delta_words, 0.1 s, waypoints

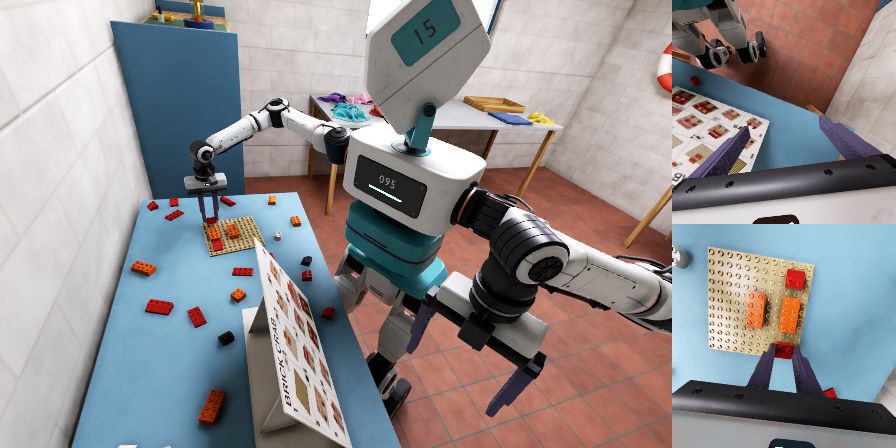R -378 721 976, 0 100 0, -89 0 -46, 30. L 240 463 276, 0 100 0, 74 0 -67, 128. Base. Camera 1533, 7 58 81, 99 -12 0

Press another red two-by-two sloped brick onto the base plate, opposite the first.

R left 2 down 24 near 2 tipaway 0 close 30 L right 0 tipaway 0 B500500500
